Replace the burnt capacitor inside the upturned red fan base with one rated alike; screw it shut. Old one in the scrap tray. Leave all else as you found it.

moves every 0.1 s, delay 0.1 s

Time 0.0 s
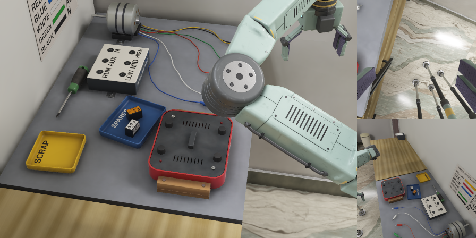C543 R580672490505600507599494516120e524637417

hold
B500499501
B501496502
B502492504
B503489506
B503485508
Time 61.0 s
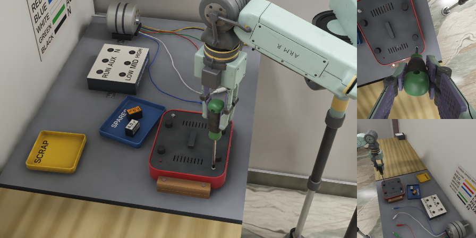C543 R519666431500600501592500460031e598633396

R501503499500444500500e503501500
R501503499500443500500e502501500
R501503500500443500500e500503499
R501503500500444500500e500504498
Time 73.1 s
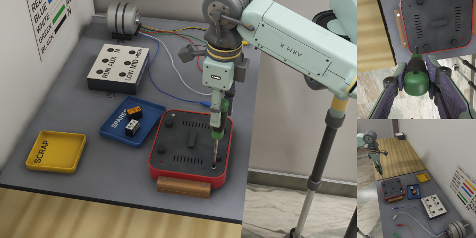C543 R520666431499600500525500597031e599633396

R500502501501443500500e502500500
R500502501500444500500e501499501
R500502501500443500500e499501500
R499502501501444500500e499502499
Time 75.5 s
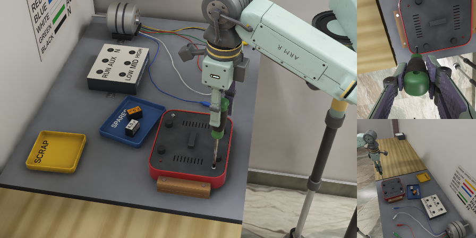C543 R520665431500600500538500592031e597636395

R499500500500556500500e499500500
R499500500500555500500e502495502
R499500500500555500500e502496502
R499500500500555500500e499500500
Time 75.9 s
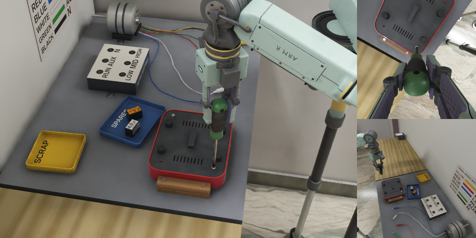C543 R520665431500600500596500527031e596636395

R499500501500555500500e497502499
R499500501500554500500e498500500
R499500501500556500500e499499500
R499500501500556500500e498501499
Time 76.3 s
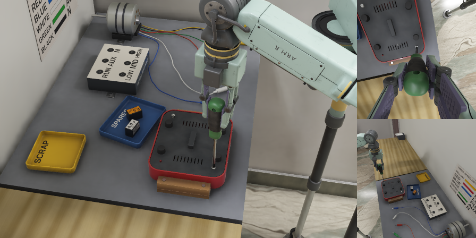C543 R519665431500600500587500450031e596636395

R500500501500555500500e498502499
R500500501500556501500e500500500
R500499501500555501500e495509496
R500500501500551500500
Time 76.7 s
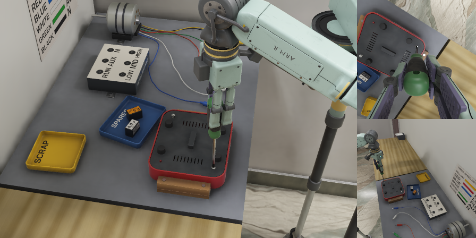C543 R519665432500600500523500403031e595636395

R500503501499532500500
R500504501500508500500
R500503500500480500500e511489504
R499503499500457500500
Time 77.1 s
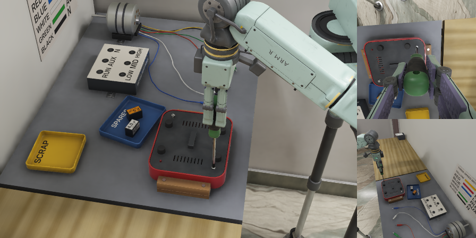C543 R519666432500600500475500403031e591642392

R499502499500446500500
R500502499500443500500e513482509
R500502498500442500500e505496502
R500502498500442500500e501502499
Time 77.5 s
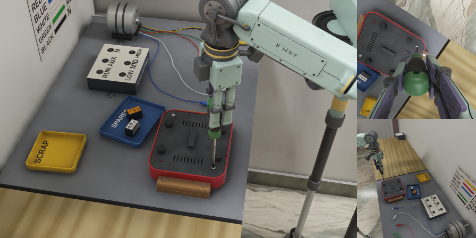C543 R519666432500600500543500410031e597633396

R500502499500443500500e501502499
R501502499500443500500e502501500
R501502499500444500500e502500500
R501502499500442500500e501499501
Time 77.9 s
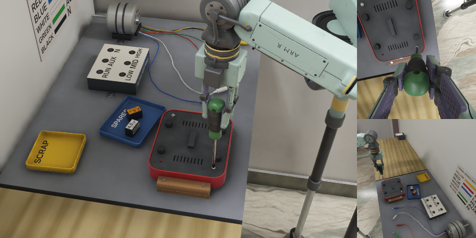C543 R519666431500600500595500469031e598633396

R501502500500443500500e502499501
R501502500500443500500e502499501
R501502500500442500500e501502499
R501502500500443500500e500503499
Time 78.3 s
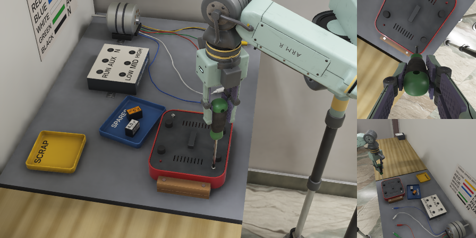C543 R520666431500600500587500549031e598633396

R501502500500444500500e501502499
R501502500500444500500e502499500
R500502501500443500500e502498501
R500502501500444500500e500501500
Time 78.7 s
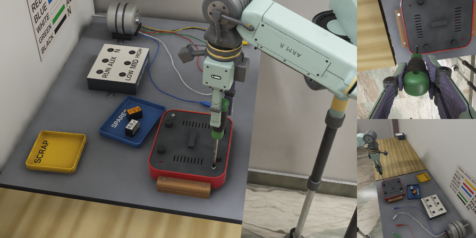C543 R520666431500600500524500597031e599633396

R500502501501444500500e499502499
R500502501501443500500e500501499
R500502501500443500500e501500500
R499502501500443500500e500500500
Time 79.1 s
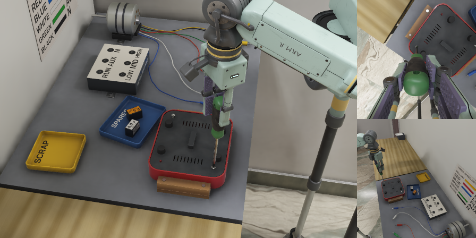C543 R520666432500600500446500584031e598633396

R499502501501442500500e498502499
R499502501501447500500e498504498
R499502501500466500500e499504498
hold
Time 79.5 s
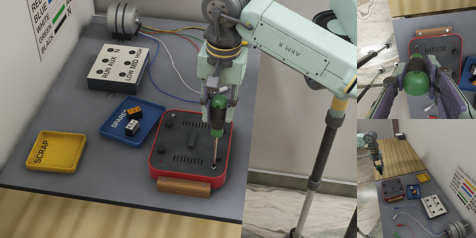C543 R520666432500600500402500521031e598633396

hold
hold
R500500500501502500500
R500498500500508500500
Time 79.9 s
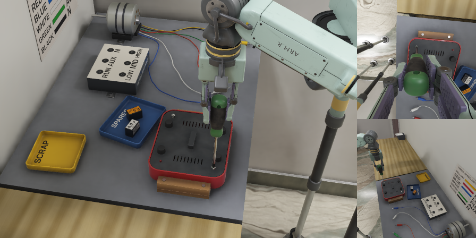C543 R520666432500600500400500510031e597634396

R500498500500526500500e497506497
R501499499501544500500e497507497
R501500499500553500500e499506497
R500500499500554500500e501501499
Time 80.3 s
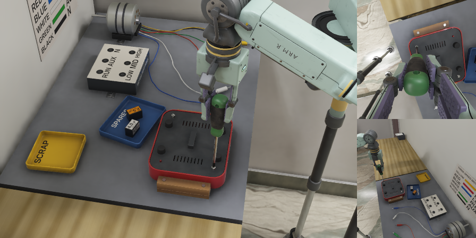C543 R520665432500600500415500552031e596636395

R500500499500556500500e503496502
R500500499500556500500e502496502
R500500499500555500500e500502499
R500500499500555500500e498504498
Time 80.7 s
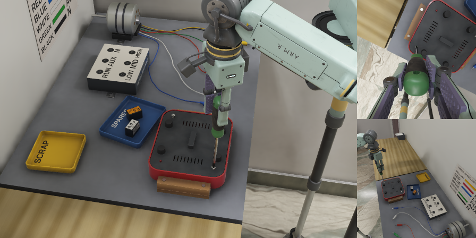C543 R520665432500600500479500598031e597635395

R500500499500555500500e500500500
R499500499500556500500e503495502
R499500499500556500500e502496502
R499500499500555500500e499502499
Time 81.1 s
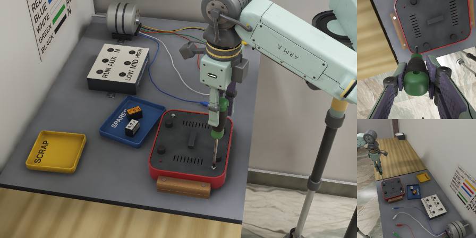C543 R520665431500600500556500583031e597635395

R499500500500555500500e497504498
R499500500500555500500e499501499
R499499500500554500500e500499500
R499499500500556500500e498501499
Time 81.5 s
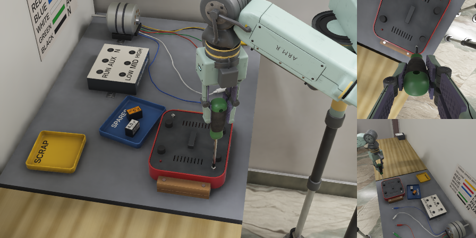C543 R519665431500600500599500517031e596636395

R499500501500555500500e497502499
R499500501500556500500e499500500
R499500501500555500500e501499500
R499500501500556500500e498501499
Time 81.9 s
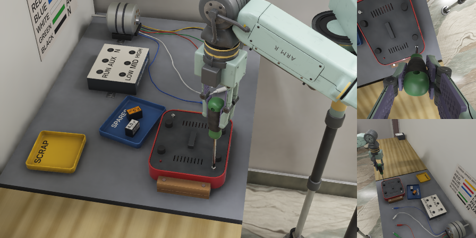C543 R519665431500600500580500441031e595636395

R500500501500554500500e498502499
R500500501500556500500e500500500
R500500501500555501500e494508497
R500500501500551501500
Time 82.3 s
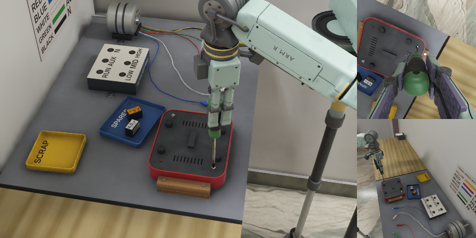C543 R519665432500600500513500401031e595637394

R500502501500532500500e492513495
R500504501500508500500e503497501
R500503500500479500500e514484506
R500503499500457500500
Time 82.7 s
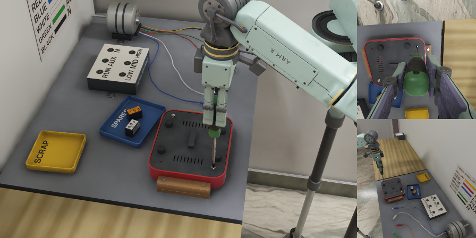C543 R519666432500600500479500402031e592640393

R499502499500446500500e514481509
R499502499500443500500e508490505
R500502499500443500500e504497502
R500502498500443500500e504500500
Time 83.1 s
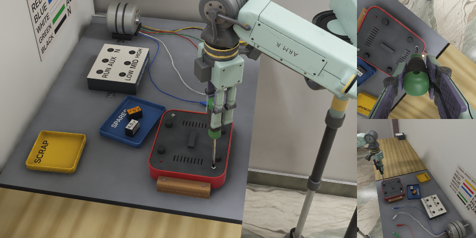C543 R519666432500600500552500415031e597633396

R500502499500442500500e502500500
R500502499500442500500e500504498
R501502499500444500500e500504498
R501502499500443500500e501502499
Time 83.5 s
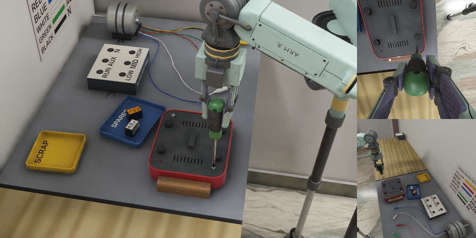C543 R519666431500600500598500479031e597633396

R501502499500442500500e503500500
R501502500500442500500e502499501
R501502500500443500500e503499501
R501502500500443500500e502499501
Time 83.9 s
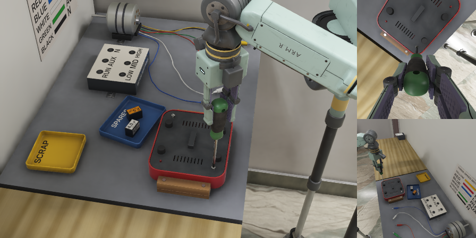C543 R520666431500600500582500557031e598633396

R501502500500443500500e501502499
R501502501500443500500e500502499
R501502501500443500500e500502499
R500502501500443500500e501500500
